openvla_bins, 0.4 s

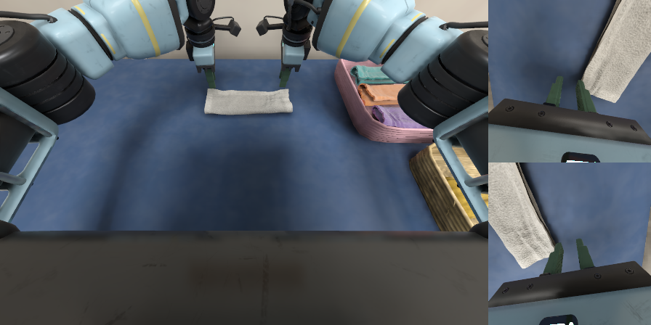R 125 -269 524, -1 35 94, 7 -93 35, 26. L -103 -264 521, 1 36 93, 8 93 -36, 26. Base. Head 0 61. Camera 373, 0 -48 -88

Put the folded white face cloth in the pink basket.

130 126 112 123 145 180 71 126 125 112 124 112 76 75 128 128 128 128 128
